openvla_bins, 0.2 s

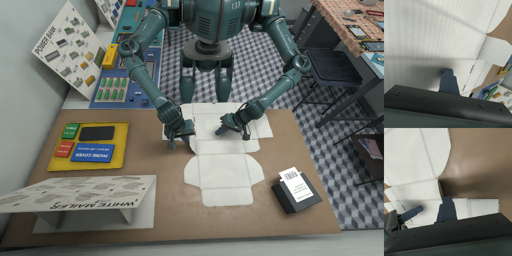R -22 52 740, 27 48 84, -96 18 20, 0. L 126 22 821, -58 44 68, -81 -26 -52, 0. Base. Camera 726, 4 -51 -86

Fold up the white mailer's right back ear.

146 128 130 130 129 127 0 128 128 128 128 128 128 0 128 128 128
